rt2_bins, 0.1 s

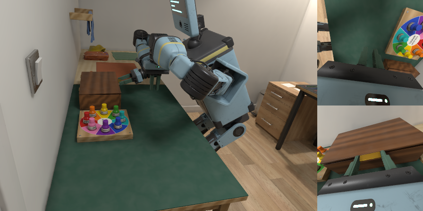R 522 -81 96, 93 7 -35, 8 -100 0, 60. L 380 206 179, 0 0 -100, 100 7 0, 15. Base. Camera 573 1120 551, -21 -87 -44, -98 19 11

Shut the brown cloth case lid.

0 128 128 127 128 128 128 130 128 128 128 128 128 128 219 128 128 128
